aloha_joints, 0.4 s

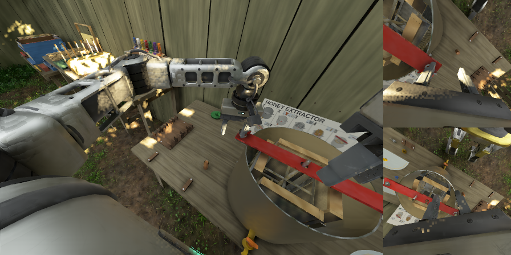R joints 109 40 -72 128 -59 103 64, 271 -120 500, 0 0 -100, -51 86 0, 38. L joints 86 20 -86 91 -94 92 85, 447 37 332, 0 -1 -100, -24 97 -1, 56. Torso joints 474. Base. Head 26 46. Camera 112 35 668, 62 31 -72, 44 -90 0
[1.499, 0.346, -1.503, 1.593, -1.634, 1.611, 1.483, 0.51, 1.903, 0.696, -1.256, 2.238, -1.030, 1.805, 1.116, 0.34, 0.474, 0.000, 0.000, 0.000, 0.455, 0.804]

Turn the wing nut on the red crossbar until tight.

[1.496, 0.326, -1.495, 1.504, -1.640, 1.618, 1.772, 0.51, 1.903, 0.698, -1.256, 2.239, -1.030, 1.805, 1.116, 0.34, 0.474, 0.000, 0.000, 0.000, 0.454, 0.803]
